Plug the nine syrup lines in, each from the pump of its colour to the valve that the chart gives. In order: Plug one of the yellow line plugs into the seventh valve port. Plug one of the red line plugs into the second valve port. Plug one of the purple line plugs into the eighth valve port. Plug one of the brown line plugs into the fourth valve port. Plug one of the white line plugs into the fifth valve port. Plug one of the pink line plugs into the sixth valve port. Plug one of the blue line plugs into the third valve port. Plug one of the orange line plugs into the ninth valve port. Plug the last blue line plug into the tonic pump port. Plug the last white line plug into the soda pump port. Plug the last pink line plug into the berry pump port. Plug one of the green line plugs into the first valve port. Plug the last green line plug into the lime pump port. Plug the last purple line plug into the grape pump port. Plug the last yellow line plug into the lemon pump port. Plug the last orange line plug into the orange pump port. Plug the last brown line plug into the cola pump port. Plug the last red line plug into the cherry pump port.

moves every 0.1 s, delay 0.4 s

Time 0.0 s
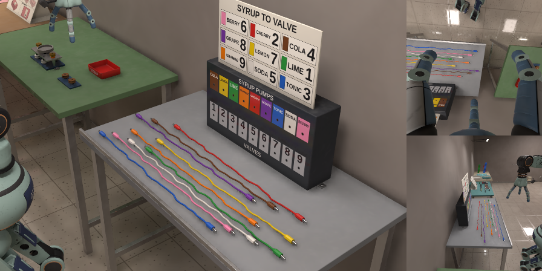C532 R387661687501600500480501598142t500418647i571541647m429541647e334617620

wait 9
Rt500501500i499500500m501500500
R500498500t500512500i490494500m510494500
R500496500
Rt500510499i491495499m509495499
Rt500507499i491495499m509495499
Rt500506500i490495500m510495500
Rt500505500i490494500m510494500
Rt500506500i489494500m511494500
Rt500507500i490494500m510494500
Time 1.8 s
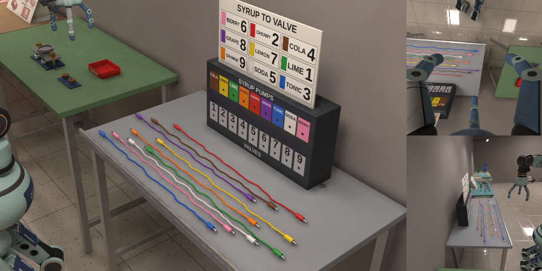C532 R387660687501600500480500598119t500432646i558534647m442534647e334617620

Rt500508500i490494500m510494500
Rt500508500i490494496m510494496
Rt500509500i490494492m510494492 B501499501
Rt500509500i488493487m512493487 B502496503
Rt500510499i489494490m511494490 B505492506
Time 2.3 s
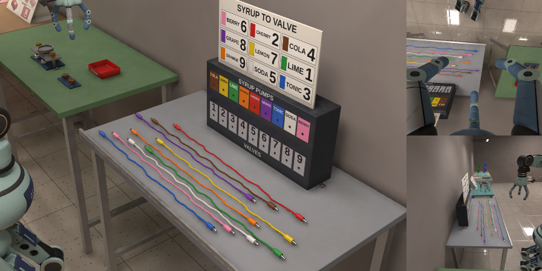C532 R387660687501600500480501598088t500442647i543525647m457525647e334617620

Rt500512493i490494494m510494494 B507488509
Rt500512490i492495498m508495498 B509484511
Rt500512488 B511481513
Rt500511492 B513479516
Rt500508496 B514476518
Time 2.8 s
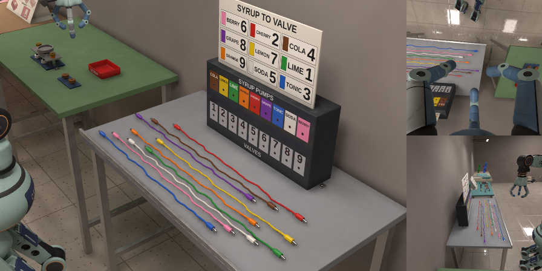C532 R388660686501600500479501598052t500458645i526515634m474515634e337617618

Rt500506499 B516473520
Rt500505500 B517470522
Rt500496501i495497497m505497497 B519468524
Rt500502500i499500500m501500500 B520466525
B521465526
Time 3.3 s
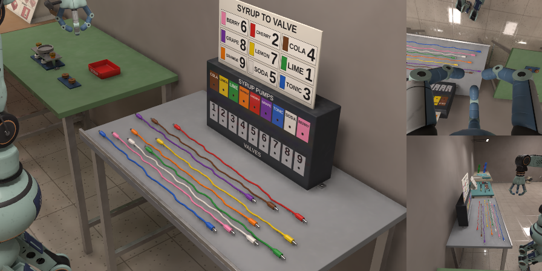C532 R394660679501600500473501596033t500474633i520512633m480512633e347617608

Ri502501501m498501501 B522464527
B522463527
B523463528
B523463528
B523462528
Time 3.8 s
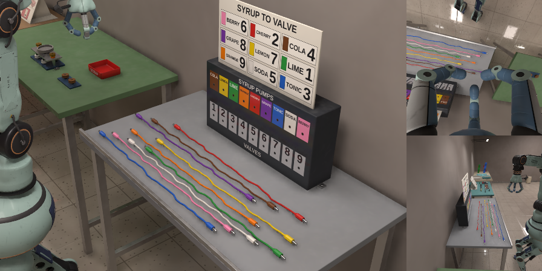C532 R403660669501600500463501593029t500477633i519511632m481511632e363617594

B522463527
B522463527
B521465526
B520466526
B519468524
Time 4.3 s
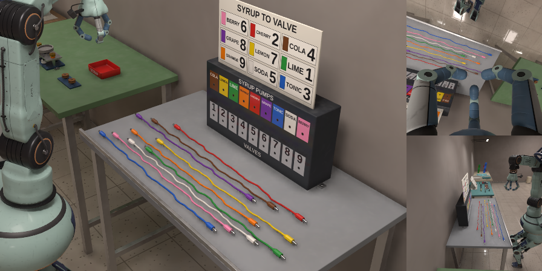C532 R414660659501600500454501589029t500477633i520511632m480511632e383617580

B518470522
B517472521
B515475519
B513478516
B511480514
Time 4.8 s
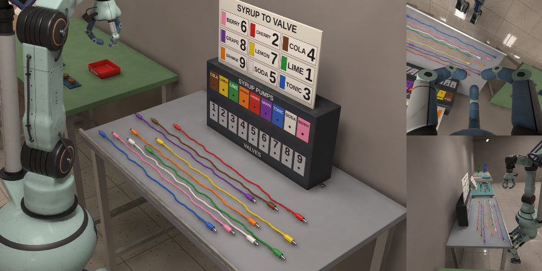C532 R425660651501600500446501584029t500477633i520511632m480511632e401617570

B509484512
B508487510
B506491507
B503494504
hold
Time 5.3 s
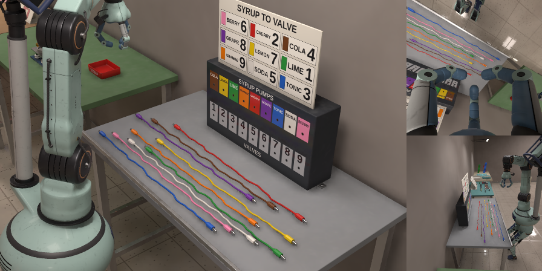C532 R433660647501600500441500580029t500477633i520511632m480511632e413617564

hold
hold
hold
hold
hold
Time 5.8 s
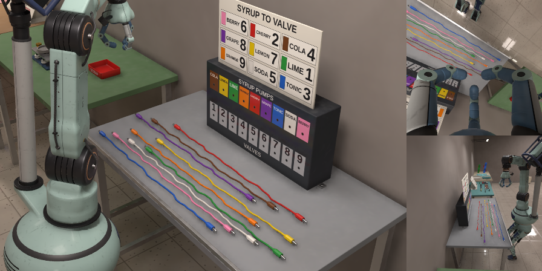C532 R434660646501600500440500580029t500477633i520511632m480511632e416617563

hold
hold
R500499500
R500493500e500493500
R500485500e499484499
R501481501e498478499
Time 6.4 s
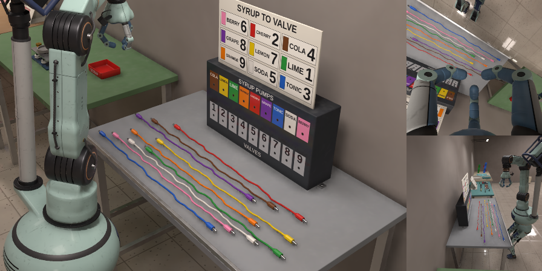C532 R434660646501600500440501580029t500477633i520511632m480511632e416617563

R502486502500500500500e498480499
R500492500e499488499
R499499499
hold
hold
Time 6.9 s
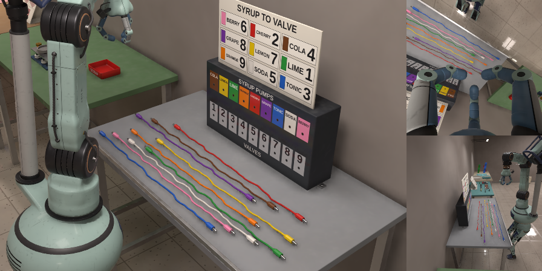C532 R434653646501600500440500580029t500477633i520511632m480511632e415609563

hold
hold
hold
R502502501500502499500
R505504503500505498500
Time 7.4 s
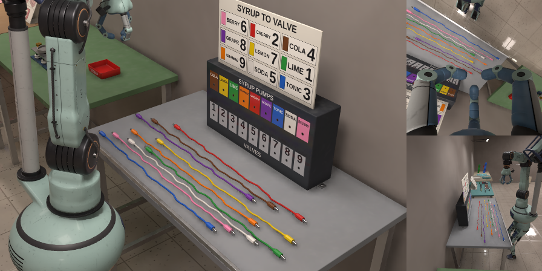C532 R434653646501600500440500580029t500477633i520511632m480511632e415609563

R509507506500508497500
R514509508500511495500
R518511509501514494500
R521514511502516493500
R524516512502518491500
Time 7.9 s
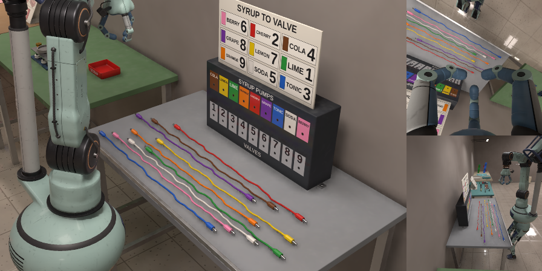C532 R436655647504600500445502584029t500477633i520511632m480511632e415609564

R527518513503521490500
R530520514504523489500
R533521515505524487500
R536522516507525486500
R538523517509525486500
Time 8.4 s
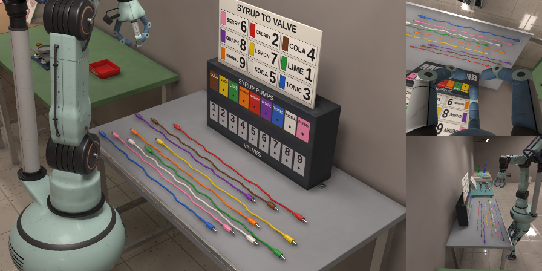C532 R449663653518598500475505597029t500477633i520511632m480511632e417609569

R539524517511525485500
R539525517513524485500
R540525518515523485500
R538525519517522486500
R536528520519521487500
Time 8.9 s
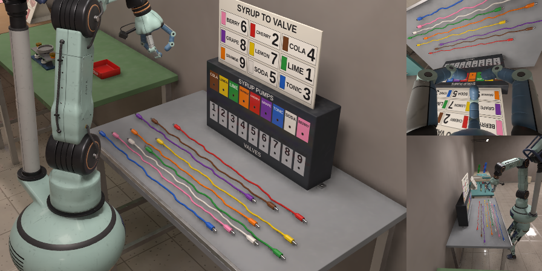C532 R469675662541591499521492597029t500477633i520511632m480511632e420611579

R534530520520518488500
R530532520522516490500
R526534520523514493500
R522537521523512496500
R517540520523510499500
